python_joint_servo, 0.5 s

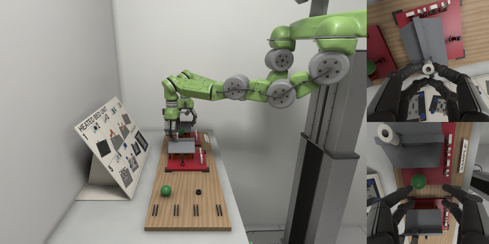R joints 4 1 80 27 127 139 -56, 557 -234 156, 0 0 -100, -100 3 0, 59, tips 18 -38 147, 18 37 147, -18 38 147, -18 -38 147. L joints -27 53 30 12 38 -116 -42, 626 -81 148, 0 1 -100, 30 95 1, 13, tips 18 15 146, 18 -14 146, -18 -5 146, -18 6 146. Torso joints 796. Base. Camera 596 978 582, -2 -94 -33, -100 2 -1
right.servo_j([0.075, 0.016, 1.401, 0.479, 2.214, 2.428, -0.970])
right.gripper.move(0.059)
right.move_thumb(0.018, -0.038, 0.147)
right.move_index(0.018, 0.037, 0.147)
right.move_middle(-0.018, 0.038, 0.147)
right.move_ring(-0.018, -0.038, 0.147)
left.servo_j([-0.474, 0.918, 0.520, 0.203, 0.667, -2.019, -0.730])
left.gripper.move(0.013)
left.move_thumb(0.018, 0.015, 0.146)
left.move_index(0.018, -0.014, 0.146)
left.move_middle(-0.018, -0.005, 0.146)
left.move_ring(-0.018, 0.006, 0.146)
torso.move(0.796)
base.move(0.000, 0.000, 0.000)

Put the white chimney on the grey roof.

right.servo_j([0.075, 0.017, 1.401, 0.478, 2.214, 2.429, -0.970])
right.gripper.move(0.060)
right.move_index(0.018, 0.038, 0.147)
left.servo_j([-0.474, 0.924, 0.509, 0.204, 0.665, -2.014, -0.733])
left.gripper.move(0.018)
left.move_thumb(0.018, 0.018, 0.146)
left.move_index(0.018, -0.017, 0.146)
left.move_middle(-0.018, -0.008, 0.146)
left.move_ring(-0.018, 0.009, 0.146)
